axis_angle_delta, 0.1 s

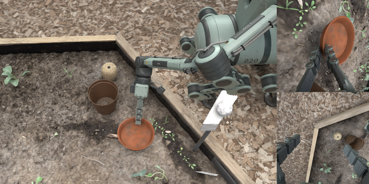R 611 -58 418, 0 0 -100, 0 100 0, 116. L 573 367 55, 13 64 -76, 13 75 65, 11. Camera 594 898 1105, -2 -54 -84, -100 4 0

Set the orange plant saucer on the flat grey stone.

right position: 0.0 0.0 0.0; rotation: 0.46 -0.86 -0.21 0.1
left position: -0.1 0.0 -1.5; rotation: 0.98 -0.20 0.07 1.0; gripper: 0.0
